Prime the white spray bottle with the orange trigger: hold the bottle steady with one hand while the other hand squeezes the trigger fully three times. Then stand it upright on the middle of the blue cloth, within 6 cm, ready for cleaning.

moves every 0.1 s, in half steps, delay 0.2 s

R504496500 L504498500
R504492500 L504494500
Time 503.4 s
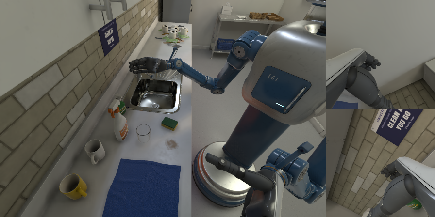C545 R472613454457487411410500543136t521485675i530648677m506649678r482650673l460647646e620679503 L533594278402486514515496599136t521515675i530352677m506351678r482350673l460353646e674683310

R503482501e497484499 L504482500e497482499
R503466501e497466499 L502464499e498466501
R503448501e494454499 L504448500e496452498
R504440500e489456497 L504442500e491452494
R504444500e492458498 L504446500e492454495
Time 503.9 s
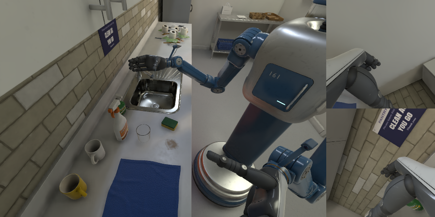C545 R471607454457487411410500543136t521485675i530648677m506649678r482650673l460647646e620674503 L533588278402486514515496599136t521515675i530352677m506351678r482350673l460353646e674677310

R503452498e494458499 L502450499e494456499
R502458499e499458498 L503458501e500458500
R503454501e497458499 L504456500e500456500
R504454500e497458499 L504456500e501456502
R504456500e499456498 L504456500e501456502
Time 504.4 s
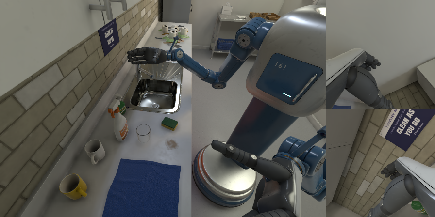C545 R471594454457487411410500543136t521484675i530648677m506649678r482650673l460647646e619663503 L533576278402486514515496599136t521515675i530352677m506351678r482350673l460353646e673666309

R504466500e504456500 L504466500e508458505
R504480500e504472500 Le508474505
hold
hold
hold
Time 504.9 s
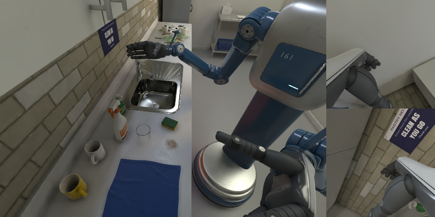C545 R472588454457487411410500543136t521484675i530648677m506649678r482650673l460647646e621654504 L533570278402486514515496599136t521515675i530352677m506351678r482350673l460353646e675658310

hold
L504496500
Li499500500m500505500r500501500
Li497500500m500533496r500522502l501507503
R503498501 Li494500500m501572470r500561488l503538509
Li493500499m502574443r503587448l509581487
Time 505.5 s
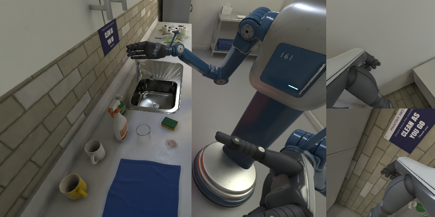C545 R472588454457487411410500543136t521484675i530648677m506649678r482650673l460647646e621654504 L533570278402486514515496599136t521515675i529352677m506354678r482351673l460353646e674658310

Lm503547439r504567425l509583448
Lm502517462r503530442l506549435
Lm501504487r501504475l502511457
Lm500502492r500500495l500498482
R503496498t500501500i500499500m500499500r500499500l500499500 Lm500501494r500500497l500498494
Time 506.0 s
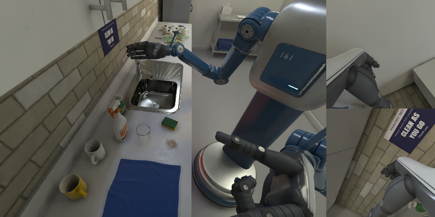C545 R471588454457487411410500543136t521484675i530648677m506649678r482650673l460647646e621654504 L533570278402486514515496599097t521516675i522357678m508437612r486444601l470447596e674658310

R500502488504498500500t500504501i500496501m500496500r500496500l500497502 Lr500500497l500499496
R494512475508498497500t500507501i500493501m500492500r500492500l500495503 Lr500500497l501500498
R487524456514496496500t500509501i500491501m500490500r500490500l500493504 Lr500500497
R480534437519494493500t500511500i500490500m500489500r500489500 Lr500499498
R476542423525492491500t500511500i500490500m500489500r500489500l501493503 Lr500499498
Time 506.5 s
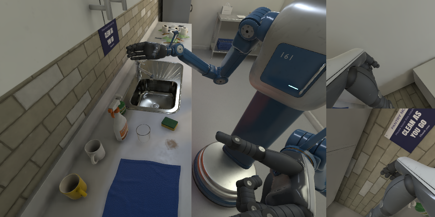C545 R470590450458491410409499542131t522490676i530642678m506643678r482644673l460643648e618655503 L533569278402486514515496599097t521516675i522357678m509438605r486444597l470445585e674658310

R473548418529492489500t500511500i500490500m500489500r500489500l501493503
R472550414529492489500t500506500i500496500m500495500r500495500l500492503
R471548412529492489500t500506500i500496500m500495500r500495500l500494503
R471548412530492488500i500496500m500496500r500497500l500495502
R471548412530492488500r500497500
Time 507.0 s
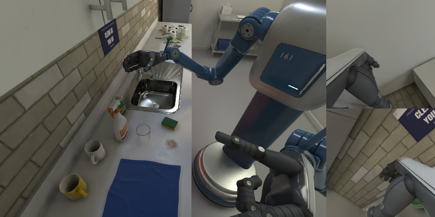C545 R463604430465514407406498535103t522505677i530629678m506629678r482629673l461631653e604655501 L533570278402486514515496599097t521516675i522357678m509438605r486443594l470445585e674658310

R473546418529494489500t500505500i500499500m500499500
R477540425525494491500t499500500i500499500
R483530442519494493500m500499500
R488520458514496496500t500498500m500499500
R495510480509498499500
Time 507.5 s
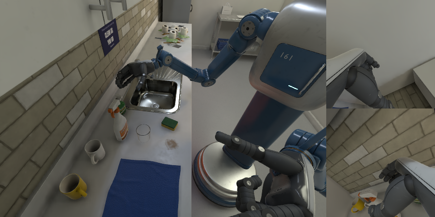C545 R456618409474539412404500528094t521510677i530625678m506625678r482626673l461628655e587654495 L533570277402486514515496599097t521516675i522357678m509438605r486443594l470445585e674658310

R502502492504500500500
R504496500
hold
hold
hold
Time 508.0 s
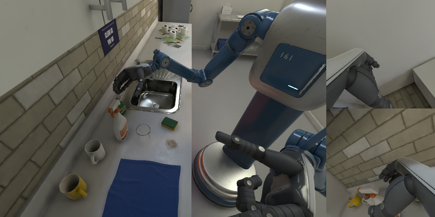C545 R455621405476544414404500527095t521508677i530625678m506625678r482626673l461628655e584654494 L533570278402486514515496599097t521516675i522357678m509438605r486443594l470445585e674658310

R504496500
R506494499
hold
hold
hold
R495508491
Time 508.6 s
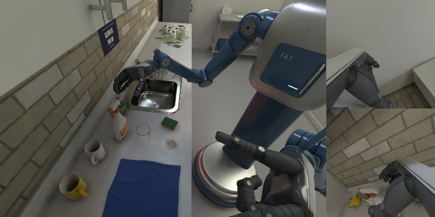C545 R455621405475544414404500527095t521508677i530625678m506625678r482626673l461628655e584654494 L533570278402486514515496599097t521516675i522357678m509438605r486443594l470445585e674658310

R485522479500498500500
R474540462
R468552452e482506467
R471564442500500500500e487510456
R475566440e491514447
R482568445e500516446
